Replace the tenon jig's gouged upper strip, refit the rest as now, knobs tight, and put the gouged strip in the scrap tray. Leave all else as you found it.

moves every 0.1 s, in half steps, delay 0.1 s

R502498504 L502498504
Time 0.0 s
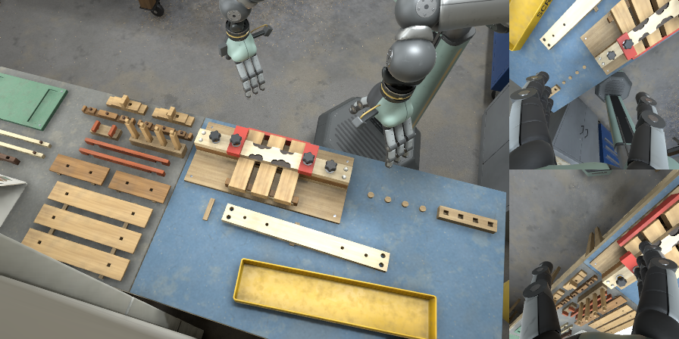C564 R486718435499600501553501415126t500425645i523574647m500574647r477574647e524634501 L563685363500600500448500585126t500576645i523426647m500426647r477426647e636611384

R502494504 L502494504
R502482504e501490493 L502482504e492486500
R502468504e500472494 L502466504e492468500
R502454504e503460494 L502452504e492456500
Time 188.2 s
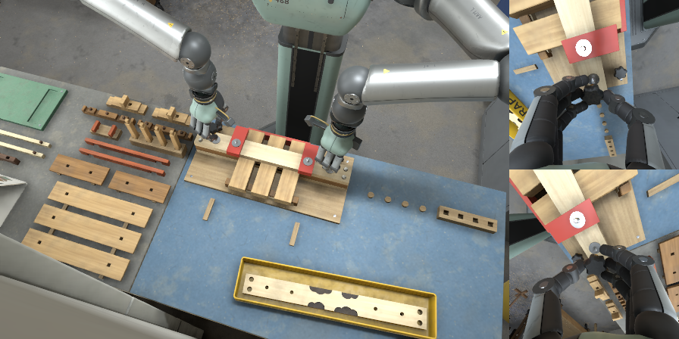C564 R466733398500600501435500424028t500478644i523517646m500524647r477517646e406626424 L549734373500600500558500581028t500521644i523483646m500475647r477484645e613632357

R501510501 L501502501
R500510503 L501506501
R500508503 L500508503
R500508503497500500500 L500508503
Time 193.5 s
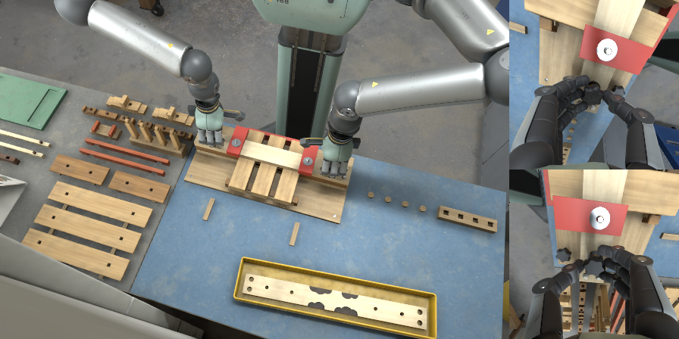C564 R466743398500600500490500401028t500477645i523514645m500522647r477514645e404644424 L549743373500600500506500600028t500521645i523484645m500476647r477484645e607629355

R500500500500484500500i500501500r500501500 L504502498500482500500i500499500r500499500
R500500500500446500500t500499500i500502500m500501500r500502500 L503500500500446500500i500498500m500499500r500498500
R500500500500404500500t500499500e500490497 L500500500499404501500t500500499m500499500
R500500500499388499500t500497500i500504500m500503500r500504500 L500500500499386501500t500502499i500496500m500497500r500496500
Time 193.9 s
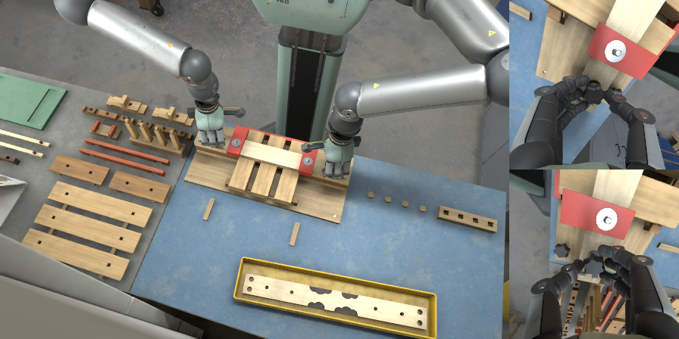C564 R466743398500600500512500401032t500475645i523515645m500524647r477515645e404644424 L549743373500600500483500599032t500524645i523484645m500474647r477484645e608630355

R501498501499384499500t500495500i500508501m500504500r500508501 L500498500499382501500t500505500i500492501m500495500r500492501
R500498503500382500500t500495500i500509501m500503500r500509501e503486497 L499498501500382500500t500505500i500492501m500497500r500492501e504508498
R500498503500382500500t500497500i500508501m500501500r500508501 L500498503500384500500t500504500i500493501m500499500r500493501
R501500501500382500500t500501500i500505501r500505501 L500500503500384500500t500501500m500502500
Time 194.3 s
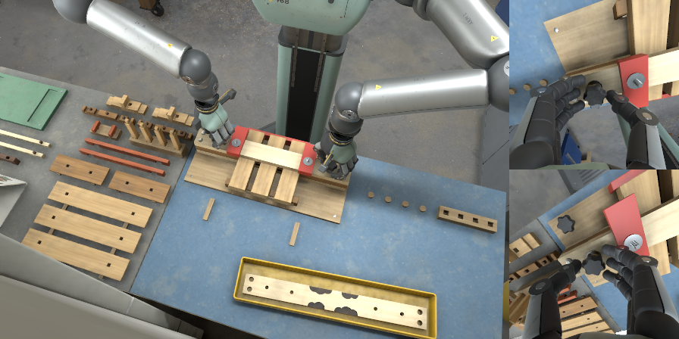C564 R465743398500600500583500444039t500471645i523522646m500527647r477522646e404641424 L549743373500600500414500551039t500528645i523477646m500471647r477477646e609633355

R503500503499384499500e503490497 L500500503499382501500
R501498501499382499500 L503500503499382501500
R500498503500382500500t500501500 L500498503500382500500e503510500
R500500503500382500500i500501500 L500498503500382500500
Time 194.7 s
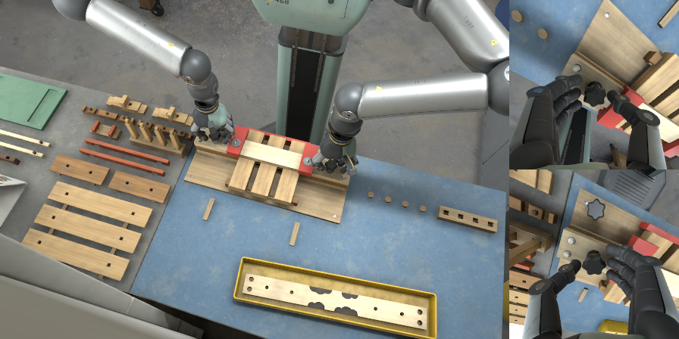C564 R465743398500600500596500528039t500471645i523526646m500527647r477526646e405639423 L549743373500600500406500467039t500529645i523474647m500472647r477474646e611637355

R500498503500384500500e505490494 L501498501500382500500
R501498501499382499500 L500498503499382501500
R501498501499382499500e504486496 L501500501499382501500e501508501
R500500503500384500500 L500500503500382500500
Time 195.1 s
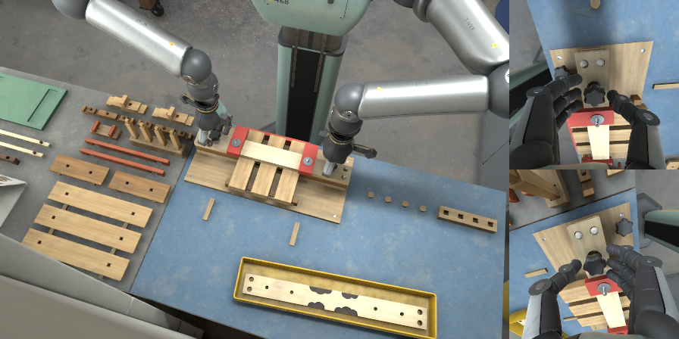C564 R465743398500600500539500592039t500471645i523527646m500527647r477526646e405637423 L549743373500600500466500406039t500529645i523474647m500473647r477474646e612639355

R501498501500382500500 L500498500500382500500
R501500501499382499500e503486497 L501500501500382500500
R500498503499382499500 L501500501499382501500
R500498503500384500500 L500498503499384501500e501510501
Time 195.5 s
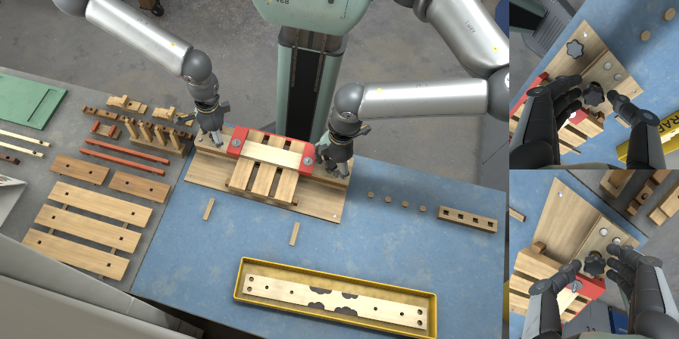C564 R465744398500600500454500589039t500471645i523527646m500527647r477526646e406635422 L549743373500600500551500414039t500529645i523474647m500473647r477474646e613641356

R501498501500384500500 L502498504500384500500e493486499
R501498501499382499500 L500498503500382500500e491482498
R500498503499382499500 L499498501499382501500
R500500503499382499500e496510502 L500500503499382501500e504508504
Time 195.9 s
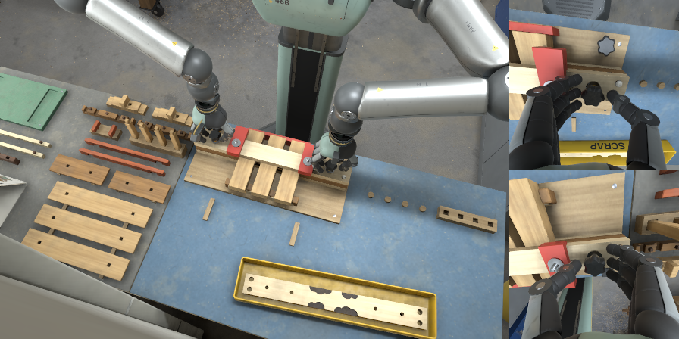C564 R465743398500600500402500522039t500471645i523527646m500527647r477526646e407632421 L549743373500600500599500484039t500529645i523474647m500473647r477474646e612640355

R501500501500382500500 L501500501499382501500
R501498501500382500500 L501498501500382500500
R500498503500390500500 L500498503500390500500e503512500
R500498503499434499500 L500498503499434501500
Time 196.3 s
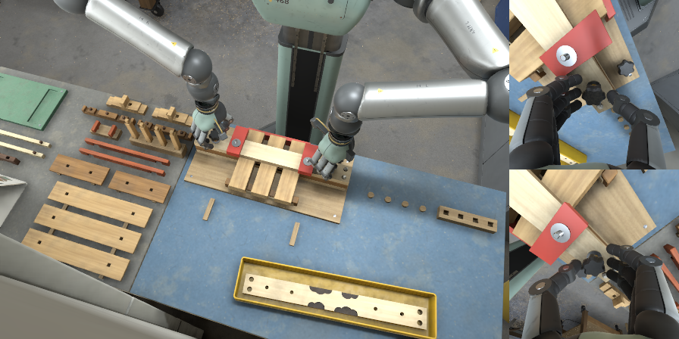C564 R465743398500600500422500438039t500471645i523527646m500527647r477526646e407633421 L549743373500600500574500567039t500529645i523474647m500473647r477474646e613643356

R500498503500476500500 L500498503499476501500
R501498501500496500500
hold
L501500501
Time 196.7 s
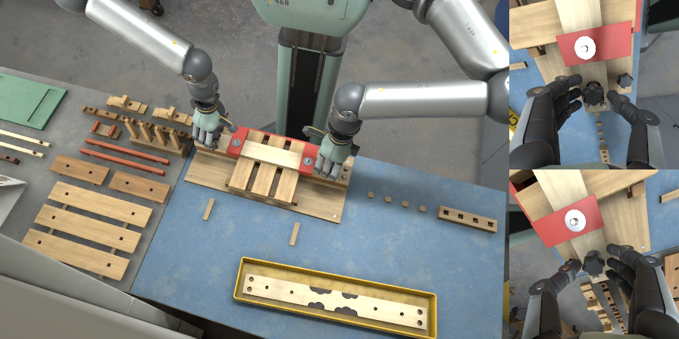C564 R465743398500600500444500417039t500471645i523527646m500527647r477526646e407632421 L549743373500600500551500586039t500529645i523474647m500473647r477474646e613643356

hold
hold
L501500501
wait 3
R500498503500506500500t500504500i500497500m500496500r500497500 L500498503500508500500t500496500i500503500m500505499r500503500
R500498503500512500500t500505500i500495500m500494500r500495500 L500498503500514500500t500495500i500505500m500506499r500504500
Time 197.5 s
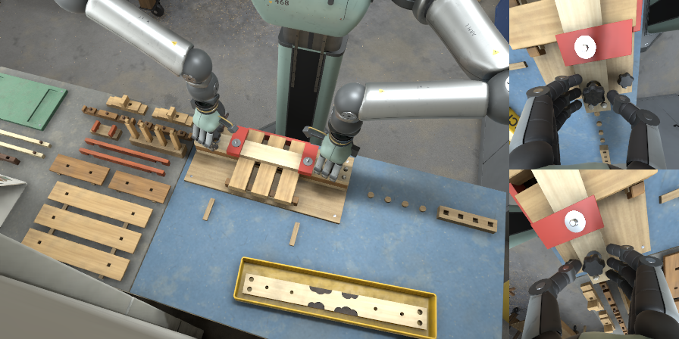C564 R465743398500600500444500417039t500471645i523527646m500527647r477526646e407632421 L549743373500600500551500586039t500529645i523474647m500473647r477474646e614644356

R500500503500512500500t500505500 L500498503500512500500t500495500m500506500r500504500
R500500503500510500500t500505500i500495500m500494500r500495500 L501500501500508500500t500495500i500505500m500501500r500504500
R501498501500508500500t500501500i500501500m500499500r500501500 L501500501500508500500t500499500i500501500r500499500
R501498501500514500500t500504499i500499500m500498499r500499500 L500500503500514500500t500496499i500501500m500502499r500501500
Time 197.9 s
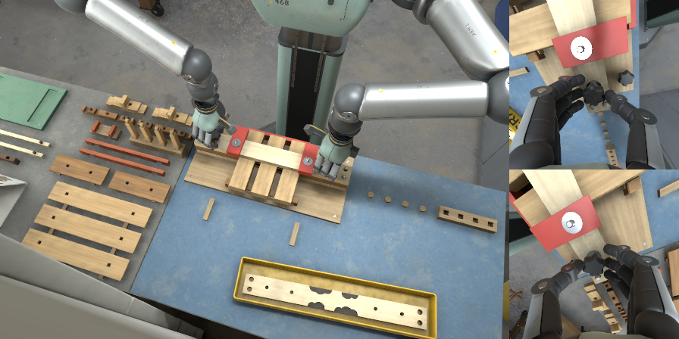C564 R465743398500600500437500422030t500475645i523522646m500523647r477522646e407633421 L549743373500600500558500581031t500525645i523478647m500476647r477478646e614644356

R501500501500552500500t500508497i500498499m500496498r500498499 L500498503500552500500t500493498i500502499m500505499r500502500
R500500503500594500500t500510497i500496499m500494498r500496499 L501498501501594499500t500491497i500503499m500506499r500504499e496490499
R499498501501614501500 L501500501501614499500m500506498
R499498501501616501500i500497499m500492498r500497499e500510500 L499498501500614500500t500492497i500504499m500509498r500504499
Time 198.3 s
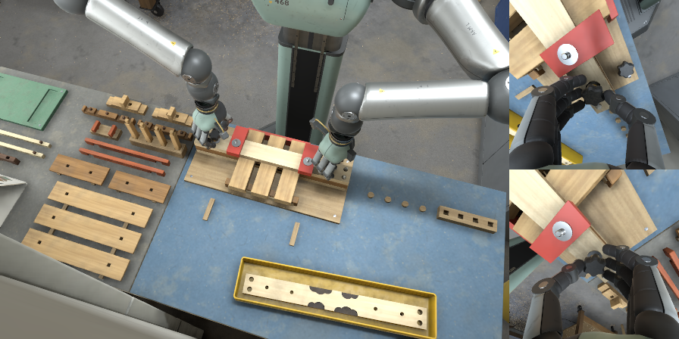C564 R466743398500600500412500452029t500477645i523521646m500523647r477520646e406634422 L549743373500600500585500553029t500522645i523480646m500476647r477479646e613643356

R499500501500618503500t500509497 L499498501500618500500t500492498
R499498501499616501500 L500498503500618500500e493484499
R500498503500616500500i500499500 L500498503499616499500
R500500503500616500500m500491498e500506500 L499498504499616499500m500510498
